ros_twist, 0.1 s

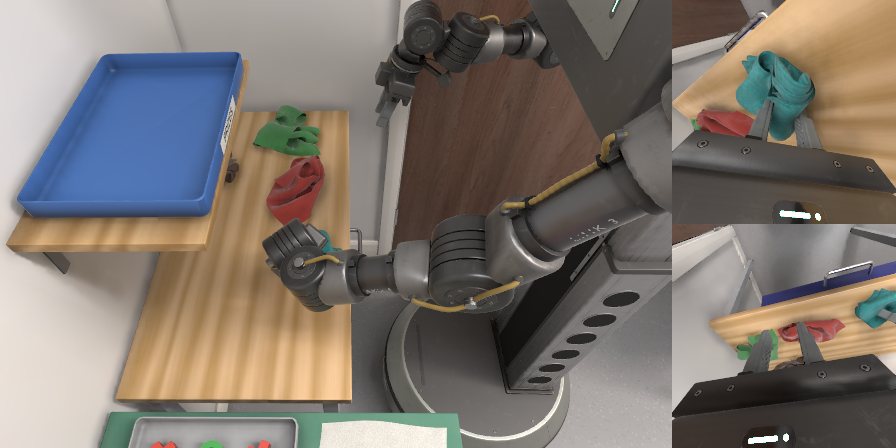R 325 -270 936, 31 0 -95, 0 100 0, 36. L 486 10 785, -1 -47 -88, 63 68 -37, 30. Base. Camera 392 516 1557, 3 -61 -79, -100 -2 -2

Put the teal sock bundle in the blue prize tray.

right_twist: {linear: {x: 0.000, y: 0.000, z: 0.000}, angular: {x: 0.00, y: 0.00, z: 0.00}}
right_gripper: {position: 0.036}
left_twist: {linear: {x: -0.003, y: -0.006, z: 0.001}, angular: {x: -0.04, y: 0.02, z: 0.01}}
left_gripper: {position: 0.026}
cmd_vel: {linear: {x: 0.000, y: 0.000}, angular: {z: 0.00}}
